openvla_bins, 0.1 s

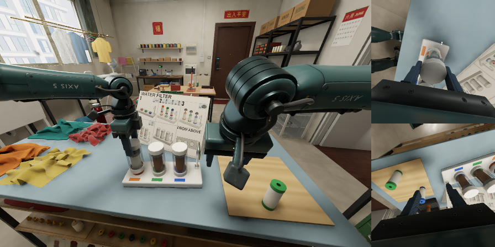R 96 97 309, 4 68 73, -99 -5 10, 63. L -191 83 445, 0 89 46, -4 -46 89, 55. Base. Head -5 28. Camera 432, 0 -89 -46

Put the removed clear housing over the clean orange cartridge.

128 128 128 128 128 128 147 128 129 129 128 128 128 104 128 128 128 128 128
